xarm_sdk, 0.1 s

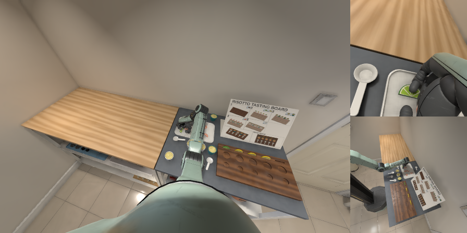R 663 101 12, -22 -7 -97, 35 92 -15, 16, tips 22 32 129, 23 81 130, 8 52 89, -13 48 80. Base. Camera 107 21 787, 66 18 -73, 26 -96 0
arm.set_servo_cartesian([663.3, 101.0, 12.3, -171.5, -10.1, 157.5])
arm.set_gripper_position(118)
arm.move_thumb(22.3, 31.6, 128.8)
arm.move_index(23.2, 81.0, 130.1)
arm.move_middle(8.2, 52.4, 89.2)
arm.move_ring(-13.5, 48.1, 79.6)
base.move(0.0, 0.0, 0.0)

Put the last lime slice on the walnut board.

arm.set_servo_cartesian([676.9, 105.6, 30.4, -176.6, -9.8, 160.7])
arm.set_gripper_position(122)
arm.move_thumb(22.4, 31.4, 128.8)
arm.move_index(23.1, 80.6, 130.8)
arm.move_middle(8.2, 52.4, 89.3)
arm.move_ring(-13.5, 48.3, 78.9)
base.move(0.1, 0.0, 0.0)
